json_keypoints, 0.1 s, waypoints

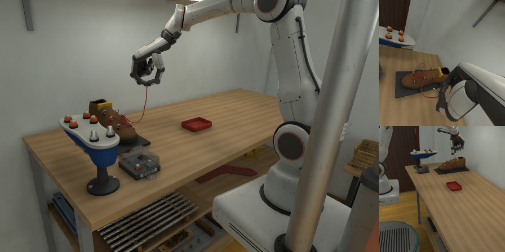R 666 138 200, 0 0 -100, 57 82 0, 0, tips 24 58 155, 27 75 157, 9 63 91, -15 60 82, -31 59 74. Base. Camera -253 597 445, 75 -55 -37, -58 -82 4
{"arm": {"points": [666.2, 138.5, 320.4, 660.1, 129.8, 200.5, 671.5, 146.2, 200.4], "thumb": [24.2, 57.9, 155.3], "index": [26.6, 74.8, 157.0], "middle": [9.0, 63.4, 91.4], "ring": [-14.6, 60.0, 81.7], "little": [-30.9, 58.8, 74.0]}, "base": [0.0, 0.0, 0.000]}

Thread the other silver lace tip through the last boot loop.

{"arm": {"points": [681.6, 152.7, 252.5, 676.8, 145.0, 132.4, 688.8, 161.1, 132.6], "thumb": [25.0, 63.1, 152.8], "index": [27.5, 70.0, 154.6], "middle": [8.9, 63.4, 91.3], "ring": [-14.9, 60.4, 81.5], "little": [-30.1, 58.3, 74.3]}, "base": [0.0, 0.2, 0.000]}
